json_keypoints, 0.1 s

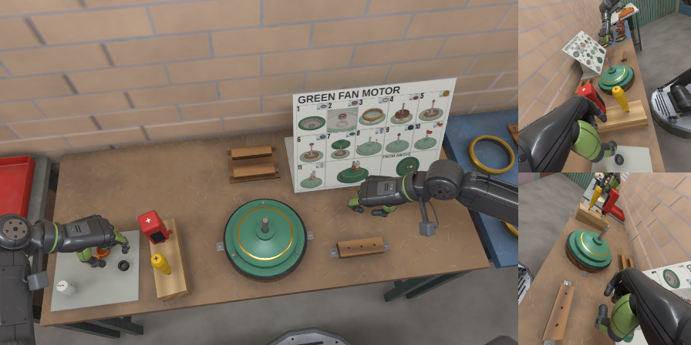R 448 -133 916, -1 0 -100, 35 94 -1, 7, tips 18 31 106, 18 63 108, 7 43 74, -9 40 66, -21 39 60. L 402 463 967, -17 -11 -98, -43 90 -2, 24, tips 15 -19 124, 15 -73 125, 6 -44 74, -10 -40 66, -21 -39 59. Base. Camera 139 171 1799, 45 -6 -89, -13 -99 0
{"right": {"points": [448.8, -132.8, 1035.5, 443.1, -145.8, 915.6, 452.6, -120.5, 915.5], "thumb": [17.6, 31.1, 106.1], "index": [18.0, 63.2, 108.4], "middle": [6.5, 43.2, 73.8], "ring": [-9.5, 40.1, 66.1], "little": [-21.0, 38.8, 59.6]}, "left": {"points": [422.2, 475.7, 1084.5, 392.3, 482.8, 966.4, 411.5, 443.1, 967.4], "thumb": [15.0, -19.1, 124.4], "index": [15.4, -72.8, 125.4], "middle": [6.2, -43.6, 74.1], "ring": [-10.2, -40.2, 66.2], "little": [-21.1, -39.4, 59.4]}, "base": [0.0, 0.0, 0.000]}

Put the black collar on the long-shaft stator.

{"right": {"points": [449.3, -133.0, 1035.3, 443.5, -146.0, 915.3, 453.0, -120.5, 915.2], "thumb": [17.5, 30.9, 105.9], "index": [18.0, 63.8, 108.3], "middle": [6.5, 43.5, 73.3], "ring": [-9.6, 40.4, 65.4], "little": [-21.6, 38.7, 59.2]}, "left": {"points": [439.5, 506.9, 1038.6, 400.9, 503.7, 923.2, 422.8, 469.7, 923.9], "thumb": [15.0, -22.1, 123.4], "index": [15.4, -67.8, 124.4], "middle": [6.2, -43.6, 73.5], "ring": [-10.2, -40.2, 65.6], "little": [-21.0, -38.4, 59.9]}}
